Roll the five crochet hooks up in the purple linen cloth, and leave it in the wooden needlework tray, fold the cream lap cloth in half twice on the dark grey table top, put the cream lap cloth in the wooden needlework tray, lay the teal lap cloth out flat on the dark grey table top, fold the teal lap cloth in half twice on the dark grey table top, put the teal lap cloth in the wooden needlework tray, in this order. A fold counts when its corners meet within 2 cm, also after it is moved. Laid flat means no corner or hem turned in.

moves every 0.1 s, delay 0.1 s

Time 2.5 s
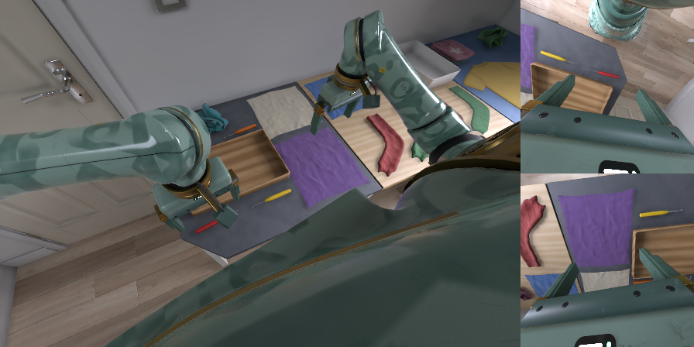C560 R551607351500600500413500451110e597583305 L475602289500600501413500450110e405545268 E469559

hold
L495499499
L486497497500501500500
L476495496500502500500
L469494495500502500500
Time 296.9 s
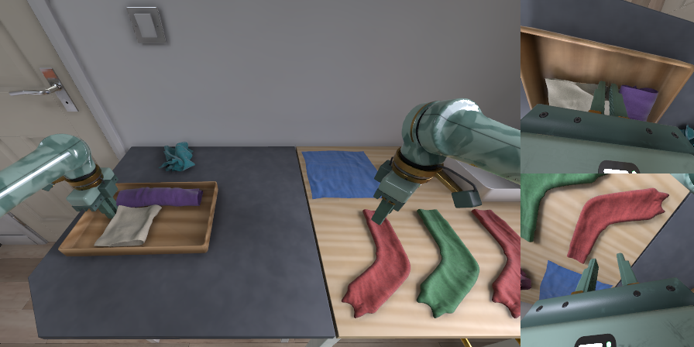C542 R568595317500600500422500438035e622550270 L397623344500600500502500600009e381566273 E500542

L500499501500500500495
hold
hold
hold
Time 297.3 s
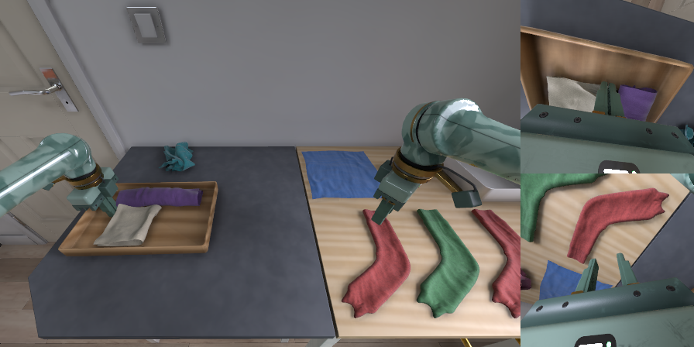C542 R568595317500600500422500438035e622550270 L397622345500600500502500600002e381566273 E500542

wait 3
L500499500
hold
L501498501
L501497502
hold
L501498502
L501499502
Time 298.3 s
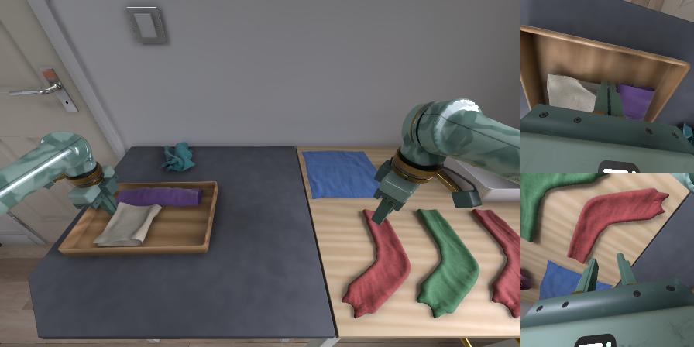C542 R568595317500600500422500438035e622550270 L398622345500600500502500600002e382566274 E500542

L501500502
L501500502
L501500502
L501500502
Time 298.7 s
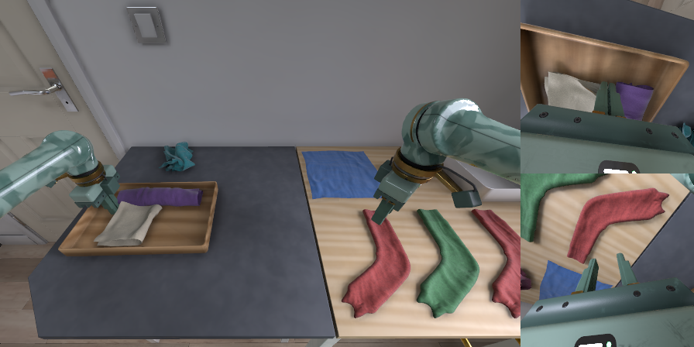C542 R568595317500600500422500438035e622550270 L398622346500600500502500600002e383566275 E500542

hold
hold
hold
hold
L500500498500500501507
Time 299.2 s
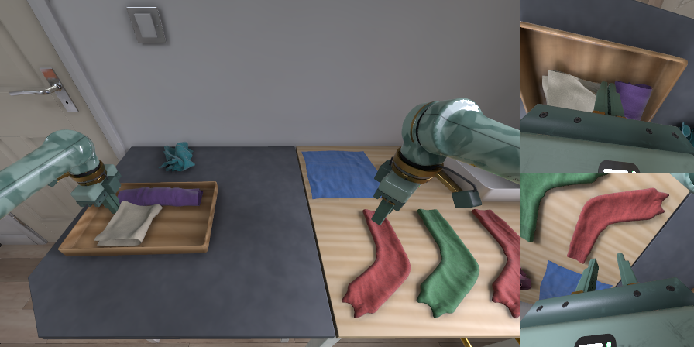C542 R568595317500600500422500438035e622550270 L398622347500600500502500600002e383566275 E500542

L500500497
hold
L500499499
hold
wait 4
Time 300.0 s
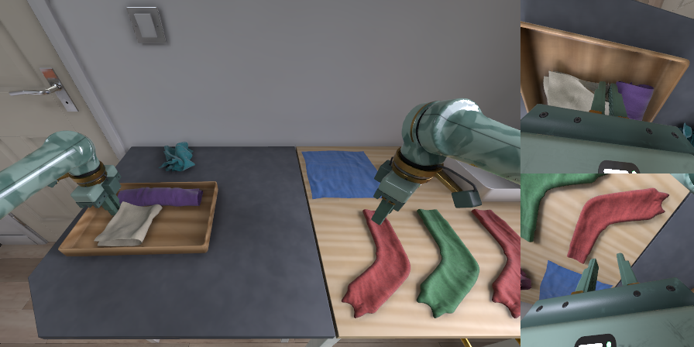C542 R568595317500600500422500438035e622550270 L398622346499600500502500600008e383566275 E500542

L499497500
L499495499500500499505
L498493499
L496492498500500500517
L496492497
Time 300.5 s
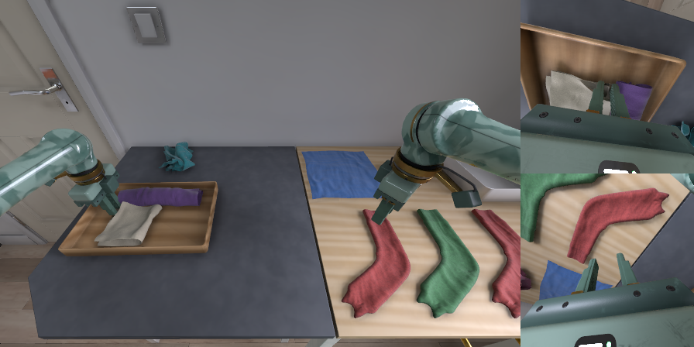C542 R568595317500600500422500438035e622550270 L398620346500600500502500600013e382565275 E500542

L495492497500500500520
L495492496
L495493496500500500509
L495494496
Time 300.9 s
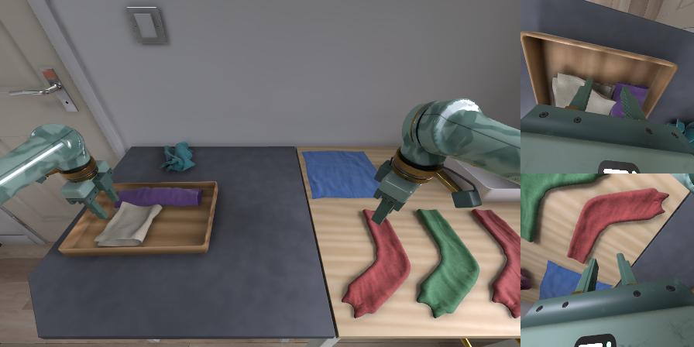C542 R568595317500600500422500438035e622550270 L396617345500600500502500600050e381563274 E500542

L497496497
hold
L499499499
hold
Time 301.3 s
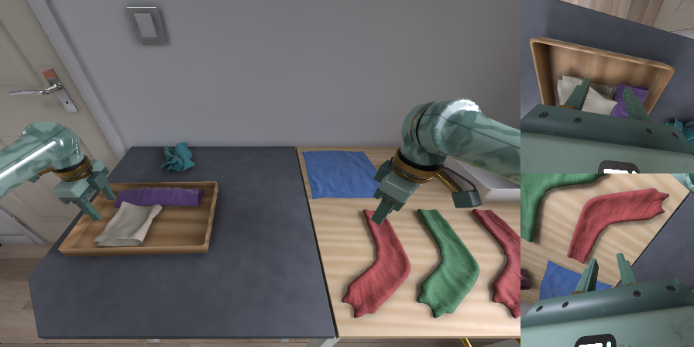C542 R568595317500600500422500438035e622550270 L394616344500600500502500600059e380563273 E500542

hold
L501499500500496500497
L503498500500491500500
L504498500500487500495
